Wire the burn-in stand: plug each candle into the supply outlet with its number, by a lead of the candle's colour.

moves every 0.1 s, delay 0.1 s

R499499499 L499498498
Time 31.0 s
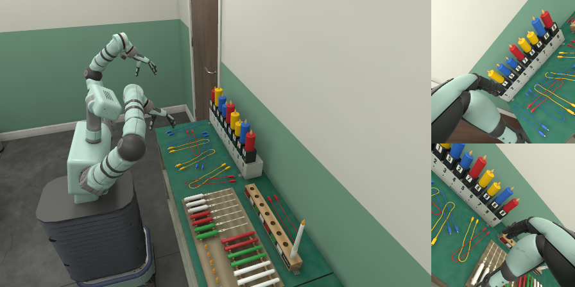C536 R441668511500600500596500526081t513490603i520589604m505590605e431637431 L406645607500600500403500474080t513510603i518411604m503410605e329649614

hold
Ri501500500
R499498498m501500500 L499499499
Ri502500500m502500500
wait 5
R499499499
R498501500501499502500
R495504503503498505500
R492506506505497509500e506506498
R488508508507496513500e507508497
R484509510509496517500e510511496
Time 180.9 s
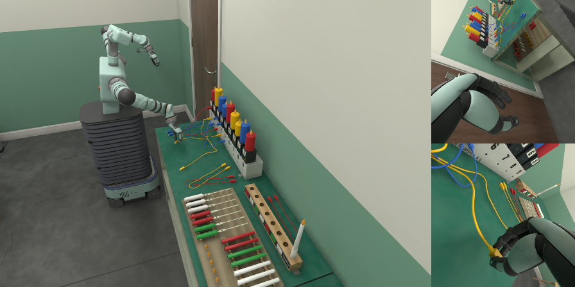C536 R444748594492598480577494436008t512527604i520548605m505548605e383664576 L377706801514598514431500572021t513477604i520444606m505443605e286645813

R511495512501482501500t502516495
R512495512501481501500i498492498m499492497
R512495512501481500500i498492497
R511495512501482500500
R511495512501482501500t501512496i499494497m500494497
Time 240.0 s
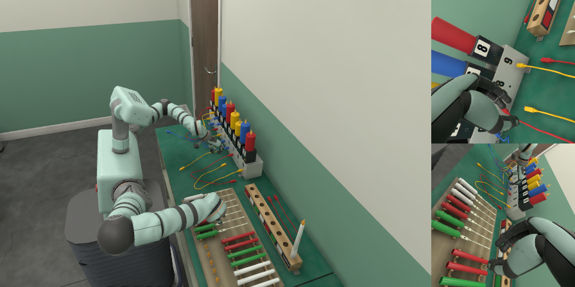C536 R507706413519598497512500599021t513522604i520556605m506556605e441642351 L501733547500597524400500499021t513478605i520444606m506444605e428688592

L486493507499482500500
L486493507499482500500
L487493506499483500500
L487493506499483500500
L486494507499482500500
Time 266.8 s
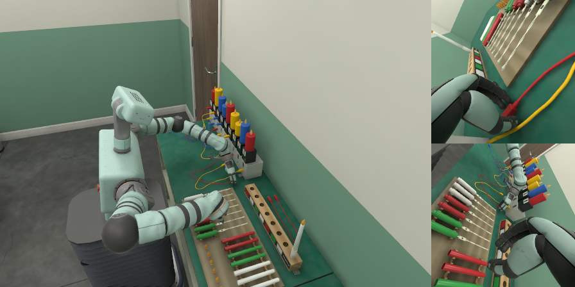C536 R509706415519598498511500599021t513522604i520556605m506556605e443642353 L524762521521598497470509595021t513478604i520444605m505444605e446706575

Lt500499500
L500501501t500498500i500503500m500502500
Lt500496500i500505500m500504500
Lt500496500i500505500
Lt500496500i500505500m500504500
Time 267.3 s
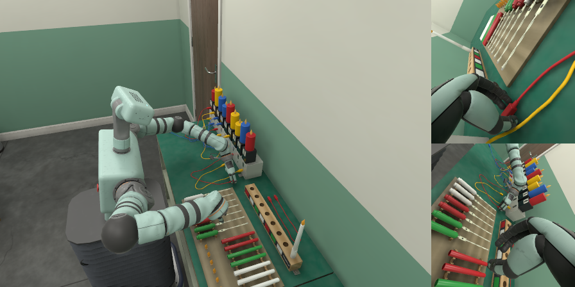C536 R508706415519598498511500599021t513522604i520556605m506556605e443642353 L525762521521598498469509595018t513477604i520446605m505445605e446706575

Lt500496500m500504500
Lt500495500
L499501499t500495500
Lt501493498i499504499m500502499
Lt502484494i498509497m500507497
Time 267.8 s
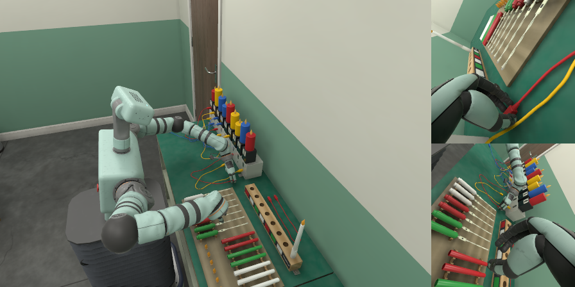C536 R508706415519598498511500599021t513522604i520556605m506556605e443642353 L524762521521598498469509595011t512474605i520451606m505450605e446706575

Lt503476490i498513495m499511495
hold
L499497500i498512495
L499492500
L499481500t503480492i497510496m500508496
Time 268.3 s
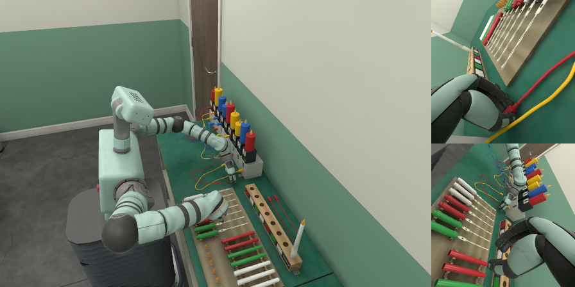C536 R509706415519598498511500599021t513522604i520556605m506556605e443642353 L525762521521598498470509595006t512472604i521453605m504452604e446706575

L498472502t502486496i498507498m501506498
L495468509t502487496m501505498
L493468517501501500500t502488497i499506498m500505498
L489472529t502490497m499504498e488481517
L486475538501500500500t502491497i499505498
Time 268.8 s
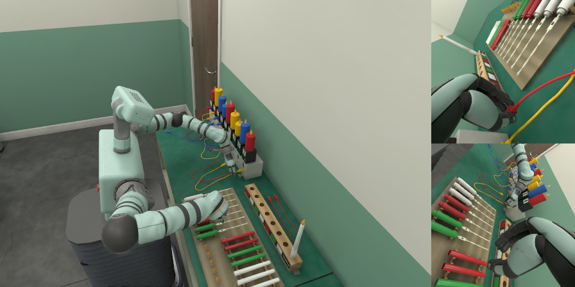C536 R509706415519598498511500599021t513522604i520556605m506556605e443642353 L523747526521598499470508595007t512472604i520453606m506451605e443696582

L485478543501499501500t502492498i499504499m500503499
L484479545501499501500
L484479545502500501500t501490497i499505498
L484478544t501491497
L484479544501500501500t501493498i499504498
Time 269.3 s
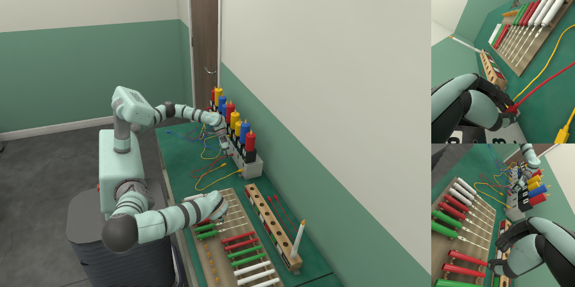C536 R508706415519598498511500599021t513522604i520556605m506556605e442642353 L516737548521598501469506595008t512472605i520453606m506451605e432691591

L484480544502499501500
L485480544t501491497i499505498e484486508
L485482544t501488496i499506498m499505498e486487506
L484486544502500501500t501489497
L484492543t501487496i498507498
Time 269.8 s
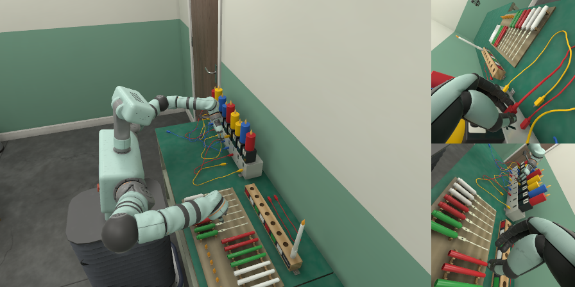C536 R508706415519598498511500599021t513522604i520556605m506556605e443642353 L508726572520598503468504595008t512472604i520453605m505451605e422684596

L485502542502500501500t502486495i498508497m500506497
L488511540
L494515532t501489497i499506498m500505498
L500514524502499500500t501488496i499506498
L504509514
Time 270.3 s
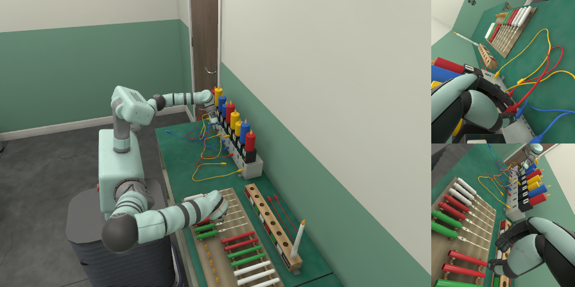C536 R508706416519598497511500599021t513522604i520556605m506556605e443642353 L501730596519598505468501595007t512472604i520453605m505451605e419686597

L506503506501500500500t501490497i499505498m500504498
Lt501492498m500503499
Lt501493498i499504499
L499498499
hold
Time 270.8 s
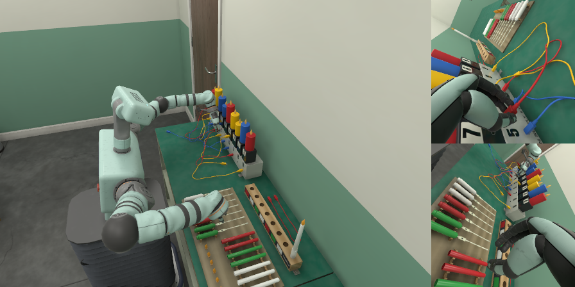C536 R509706415519598498511500599021t513522604i520556605m506556605e443642353 L503732599519598507468500595008t512472604i520453605m506451605e422687596

Lt501493498
Lt501494499m499503499
Li499504499
L500499499t500495499i499503499m500502499
Lm500501499
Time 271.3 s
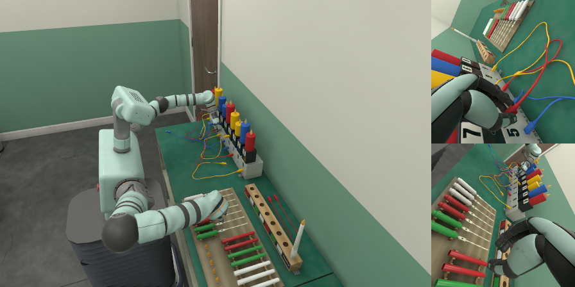C536 R509706415519598497511500599021t513522604i520556605m506556605e443642353 L504732599519598507468500595008t512473605i520453606m505451605e422687596

L499498499
Lt500496499
Li500502499
L501498500
L506498500500498501500
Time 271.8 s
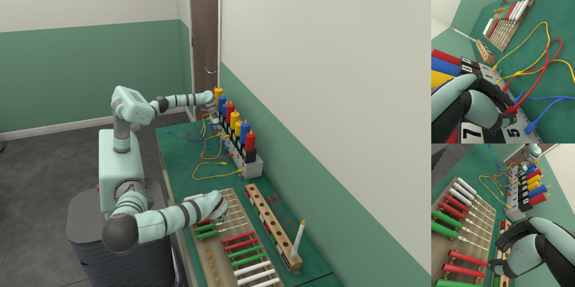C536 R508706415519598497511500599021t513522604i520556605m506556605e443642353 L504732598519598507468500595009t512473605i520452606m505451605e422687596

L509498501t501495498i499503499e515506493
L510498501499498501500e517507492
L508498501499498501500t501494498i499504499m500502499e515504493
L506498501t501491498i499505499m500504499
L504498501t501486496i498508497m500506498
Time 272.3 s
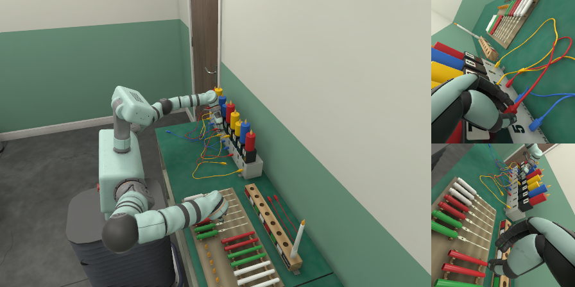C536 R509706415519598497511500599021t513522604i520556605m506556605e443642353 L508732599517598506465500594008t512473604i520452606m505451605e428689593

L503498501t502483494i498509496m500507497
L503498501501501500500
L503498501501503500500t501481493i498510496m499508496e514504492
L502499501500504500500t501479492i498512496m499509496e513505491
Lt501477491i497513495m499510495
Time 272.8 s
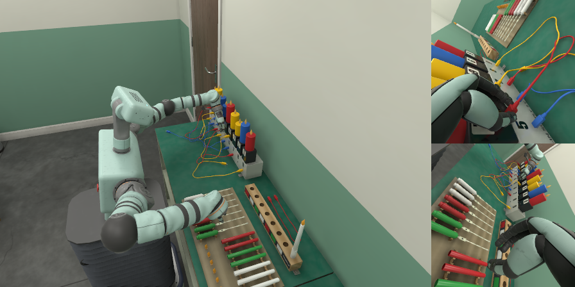C536 R508706415520598498511500599021t513522604i520556605m506556605e443642353 L511732600517598506468500595007t513471604i520452606m506452605e434690590

L501499500t501477490i497514494m499510495
hold
Lt500477490
Lt501472487i496516493m498512494
L502498501500503499500t504461476i494523488m498518489
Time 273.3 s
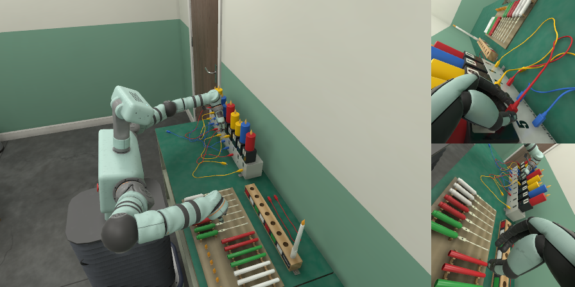C536 R508706415519598498511500599021t513522604i520556605m506556605e443642353 L511732600517598506469500595006t514471604i521452606m506452605e434690590

L503499502501506498500t504460474m499519489
L504499502502506495500t504459473i492524487m500520488
L504499502502504494500m499520488e503507498
L504499502501503495500e505506497
L504499502e509501495
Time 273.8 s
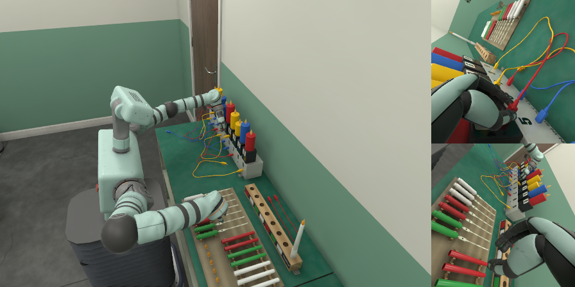C536 R508706415519598498511500599021t513522604i520556605m506556605e443642353 L512732601522597506476499597005t515470604i521452606m505452605e436691588

Lt502461475i493526486e509498495
L504499501t504461474i493525487m498521487
hold
hold
L500498500500500499500
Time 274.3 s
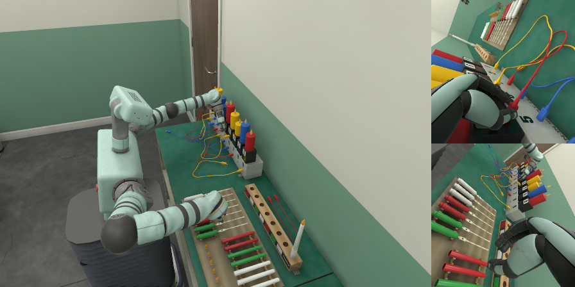C536 R508706415520598498511500599021t513522604i520556605m506556605e443642353 L513732602524597506478500597005t517469604i522451606m506452605e438691587

L497498498
hold
hold
hold
hold
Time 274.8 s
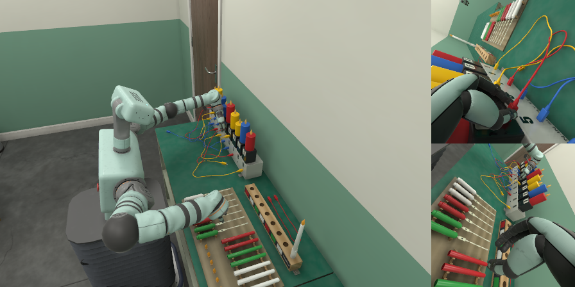C536 R509706416519598497511500599021t513522604i520556605m506556605e443642353 L512732601525597506478500597005t516470604i521452606m506452605e435692589

Lt502468482i495519491m498516491
Lt500488496i498507498m499506498
Lt500501500i500499500m500499500
L498498499t500501500i501499500
Lt500501499i500498499m500498499
Lt500501499i500498499m500498499
Lt500504500i500493500m500494500
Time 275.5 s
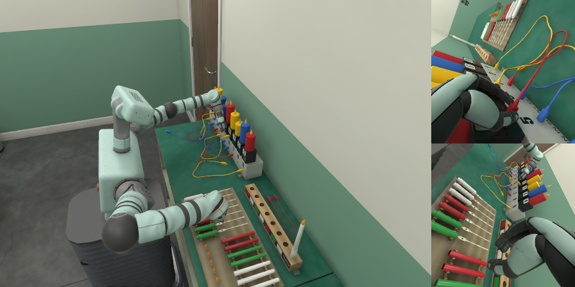C536 R509706415519598497511500599021t513522604i520556605m506556605e443641353 L512732601525597506478500597010t516473604i521449606m506450605e435692589

Lt498506500i499494500
Lt497504501i499497500
Lt497501500
hold
L499498499t499499500
Lt500500501
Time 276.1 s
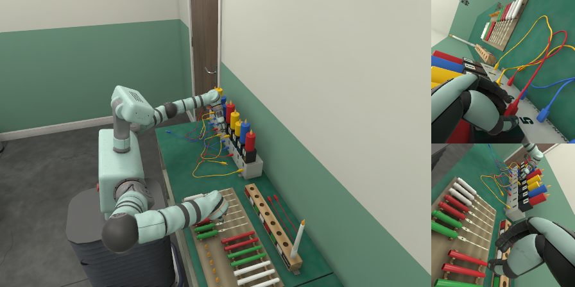C536 R509706415519598497511500599021t513522604i520556605m506556605e443641353 L512732601525597506478500597020t513477604i520444606m506444606e435692589

L497495499
L496491498t500501500
L492484494500499500500
L489480489500497500500
L492484481499492500500
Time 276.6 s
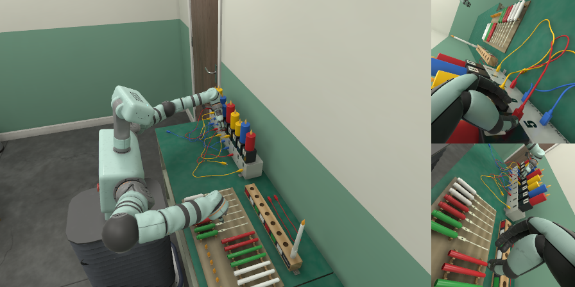C536 R509706415519598498511500599021t513522604i520556605m506556605e443641353 L510727600525597507476499597021t513478605i520444606m506444606e432691591

L497490472498488500500
L502495467498485500500e483499508
L506498464498484499500e488498506
L508500464498483499500
L509500464498483499500
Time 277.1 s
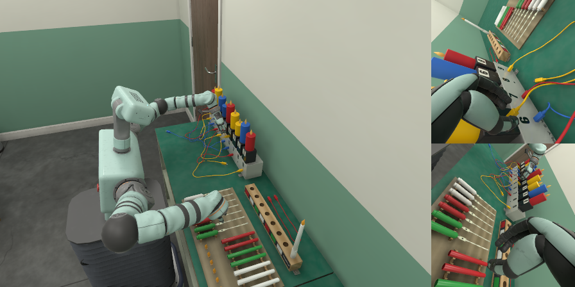C536 R508706415519598497511500599021t513522604i520556605m506556605e443642353 L511724583523597511452501588021t513478604i520444606m506444606e421690597

L509500464498483499500
L508501463498483499500
L508501464498483499500
L508502464499483499500
L508502464499482499500
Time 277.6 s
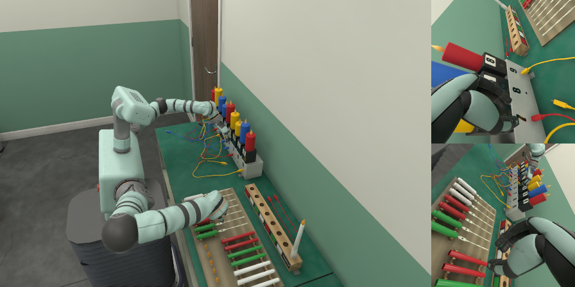C536 R508706415519598497511500599021t513522604i520556605m506556605e443642353 L516725564519597516426504568021t513478604i520444606m506444606e421689596

L509502464498482499500
L509502465498483499500
L508502465499483499500
L508502465499482498500
L509502465499482498500
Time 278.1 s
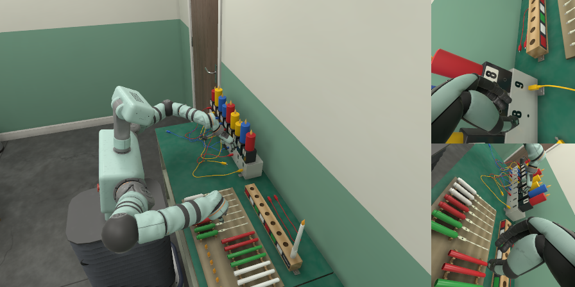C536 R509706415519598497511500599021t513522604i520556605m506556605e443642353 L521728544515597520408506540021t513478604i520444606m506444606e433689591

L509502465499483499500
L509502465499483499500
L510502465499482499500
L512502467500482498500
L518502469500483498500
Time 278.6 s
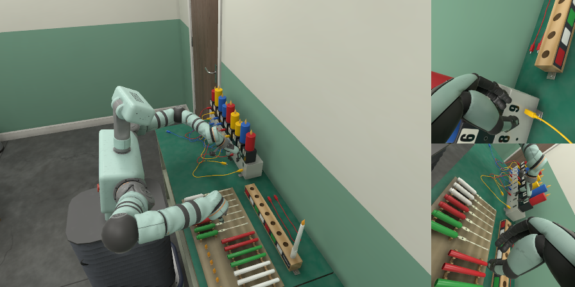C536 R509706415519598497511500599021t513522604i520556605m506556605e443642353 L527730525510597523401508507021t513478604i520444606m506444606e449691577

L525502473499484499500
L535502482499486499500
L544501490500488498500
L548500496500491498500
L547500500499493499500
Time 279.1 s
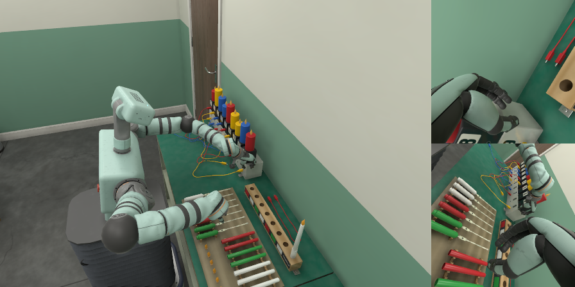C536 R509706415519598497511500599021t513522604i520556605m506556605e443642353 L546731514505597525402510480021t513478604i520444606m506444606e464691553

L536499503499495499500
L523499503500497498500
L511498503
hold
hold
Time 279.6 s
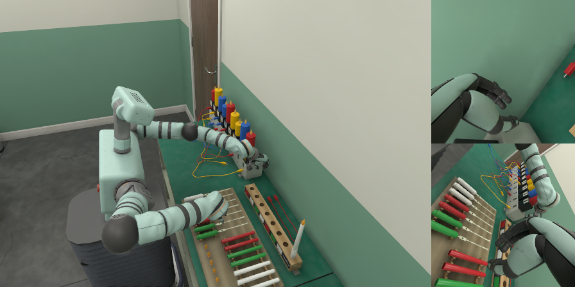C536 R509706415519598498511500599021t513522604i520556605m506556605e442642353 L560732514504597525404510473021t513478604i520444606m506444606e469689532

hold
hold
L498499500
L497499501
hold
hold
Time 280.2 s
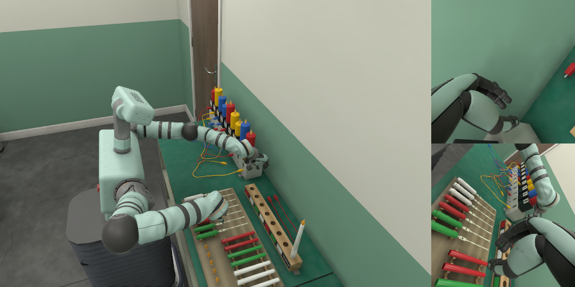C536 R509706415519598498511500599021t513522604i520556605m506556605e442642353 L560732515504597525404511474021t513478604i520444606m506444606e469689533

hold
hold
B500496500
B500484500
B500469499
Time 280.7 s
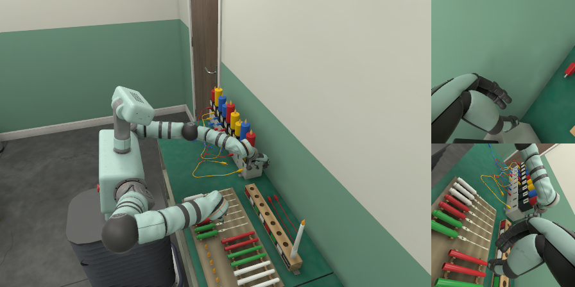C536 R509706415520598497511501599021t513522604i520556605m506556605e443642352 L560732514504597524404511474021t513478604i520444606m506444606e469689533

B500456498
B500449498
B500449498
B500457499
B500470499
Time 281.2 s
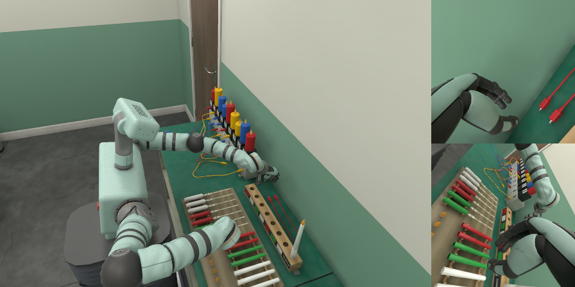C536 R517707388519598498512500599021t513522604i520556605m506556605e449642330 L569732487504597525404511474021t513478604i520444606m506444606e477689510

B500486499
hold
hold
hold
hold
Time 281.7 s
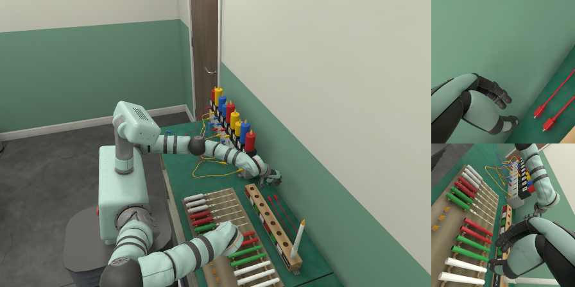C536 R518705386520598497512501599021t513522604i520556605m506556605e452641323 L570732485505597524404511474021t513478604i520444606m506444606e480689504

hold
hold
hold
hold
hold
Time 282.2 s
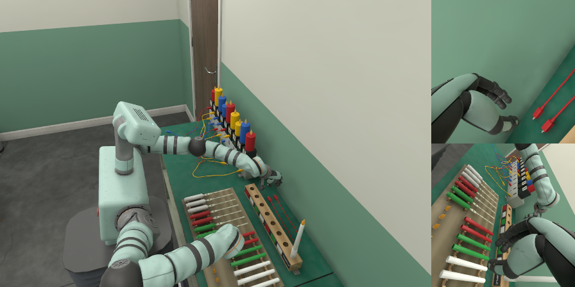C536 R518706384519598497512500599021t513522604i520556605m506556605e452642322 L571732483504597525404511475021t513478604i520444606m506444606e480689503

hold
R499504500e505511497 L499504499e501512497
R500512500e506523495 L499514500e503530499
R501520501500500501500e506530497 L499523501500500501500e504544502
R501524502e504531499 L500526502e505550502
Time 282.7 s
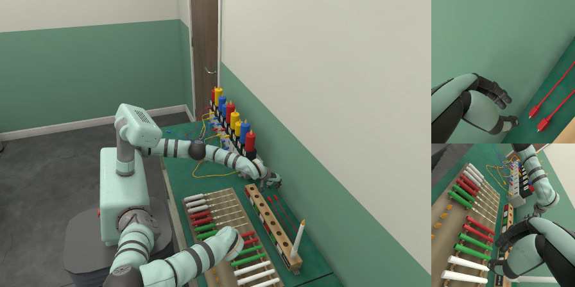C536 R519712384519598498512500599021t513522604i520556605m506556605e453649321 L571738483504597524404510475021t513478604i520444606m506444606e481701503

R499524501e502530500 L499525502500500500500e504551500
R497519500e499527500 L498518501e503548498
R496512499e497526501 L497509500e504544495
R496504499500500499500e496522501 L496501499501500498500e503536490
Re499512499 L497496501e501518490
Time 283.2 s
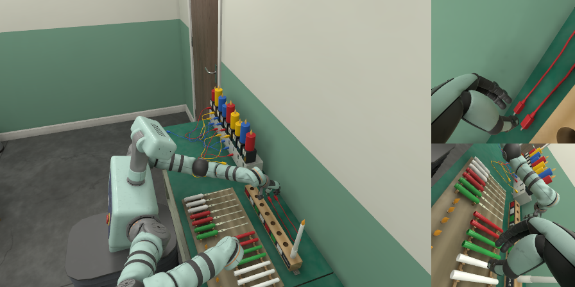C536 R519722384519598497512500599021t513522604i520556605m506556605e452662321 L571748484504597524404510475021t513478604i520444606m506444606e482723503

R498497500 Le500502494
hold
L498500500
hold
L499504502500499501500
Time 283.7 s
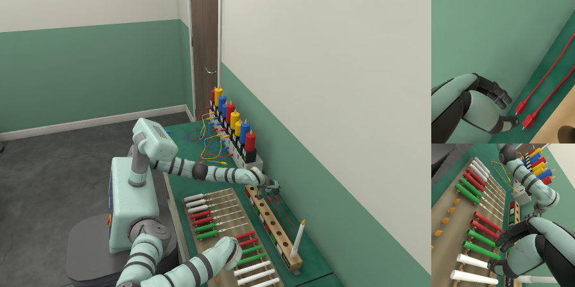C536 R518721384519598498512500599021t513522604i520556605m506556605e450664321 L570747483505597525404511475021t513478604i520444606m506444606e482728501

L499510503500498502500
L499518505500497502500
L499526507500497503500
L499526507
L498521506500499501500
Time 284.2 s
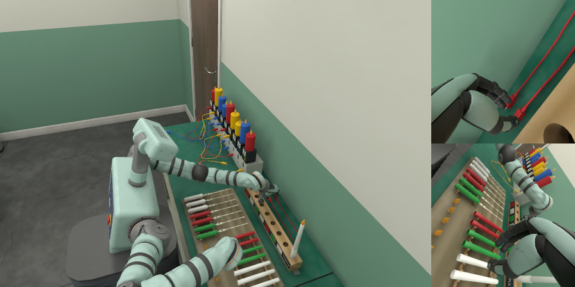C536 R518721384519598498512500599021t513522604i520556605m506556605e450664321 L571757486500597525405507471021t513478604i520444606m506444606e482729500

L498514504
L498508503
L498503502
hold
Li500502500m499501500
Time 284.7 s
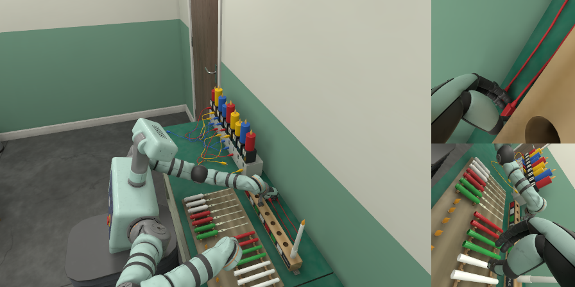C536 R518721384519598498512500599021t513522604i520556605m506556605e451664321 L570762487499597525405507470020t513477604i520444606m506444606e481731500

Lt500496501i500507500m499506500
hold
Lt500495500m500505500
L499503502t500495499m500501499
Lt501488497i499506498m500505498
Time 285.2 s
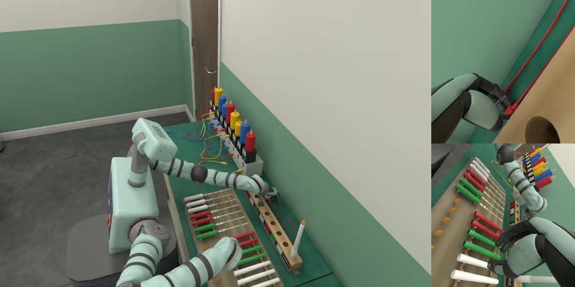C536 R518721384519598498512500599021t513522604i520556605m506556605e451664321 L570762487499597525405507470013t512476605i520450606m505450606e481731500

Lt502480493i498510496m500509496
Lt503476490i498513495m499512495
hold
L497500502t503478491
L498496501t503480492i497511496m500510495
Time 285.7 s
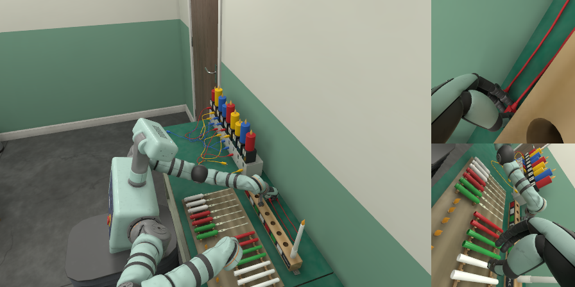C536 R518721384519598498512500599021t513522604i520556605m506556605e451664321 L571762487499597525405507470006t512471604i521452605m504452605e481731500

L497486501t502482493i497510496m500509495
L496473501501501499500t502488496i497506498m501506497
L493462502502502498500t501493498i498504499m500503499
L490454503504504497500t501494499i499503499m500502499
L487450504507505496500t501495499e502494510
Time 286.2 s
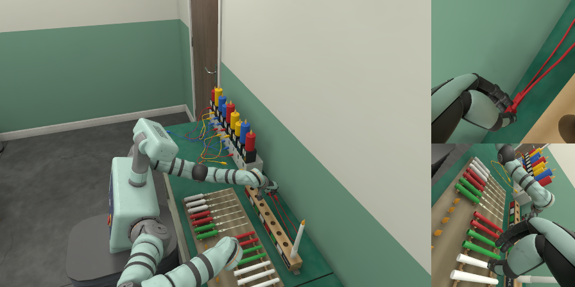C536 R518721384519598498512500599021t513522604i520556605m506556605e450664321 L569750488502596527404510473008t512472604i520452606m505452605e481730501

L485449505508506495500
L484448506508507495500
L484447506507507495500e503484517
L484447506507506495500t500493498e504478521
L484447506508506494500e504480515
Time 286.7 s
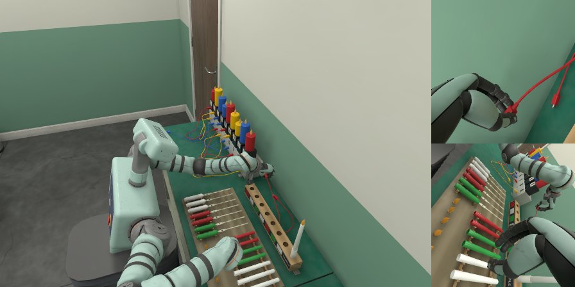C536 R518721384519598498512500599021t513522604i520556605m506556605e450664321 L562722491515591539403522487008t513473605i520452605m505452605e482726508

L485447506507507494500t500492498e504483509
L485447506507507494500i499504499m500503499e503482508
L484448506507506494500t501491497i499505498e503480508
L484448506507506493500
L484448506506507493500t501492497i499504498
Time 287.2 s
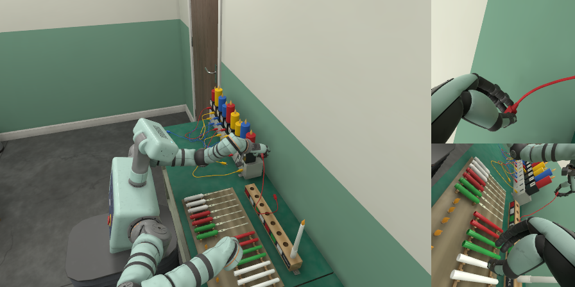C536 R518721384519598498512500599021t513522604i520556605m506556605e450664321 L555693494531582548406534503008t512472604i520452605m505451605e484716514

L484448507506507493500m500504498
L484448507506506493500t501490497i499505498m500505498
L484448507506506493500t502485495i499508497m500508496
L484448506505507492500t503479492i498511496m499510495e497471511
L484449506505507492500t503478491e496470512
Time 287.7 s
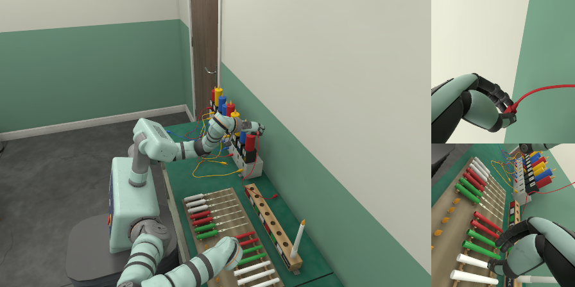C536 R518721384519598498512500599021t513522604i520556605m506556605e450665321 L547665498548571551413545519007t512472604i520453605m506452605e485703518

L484449507505506492500t502482493i498509497m499508496e495471511
L484449508505506492500t502486495i498507497m500506497
L484448507505507492500t502487496
L484448507504507491500t502488496
L484448507504507491500t502487496i499507498
